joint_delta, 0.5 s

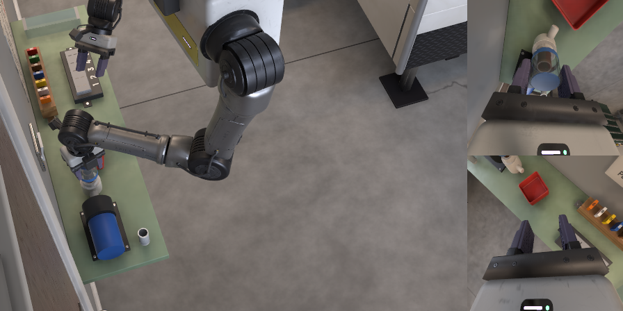R joints -42 56 -18 125 -163 19 10, 220 -276 186, 54 46 -71, 64 -76 0, 46. L joints 5 -6 -40 90 -1 -98 136, 348 -33 133, 0 0 -100, -99 -11 0, 49. Torso joints 680. Base. Camera 546 993 1803, -28 -44 -85, -87 50 2

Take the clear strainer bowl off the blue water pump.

L484495494661503417504492 B500500500
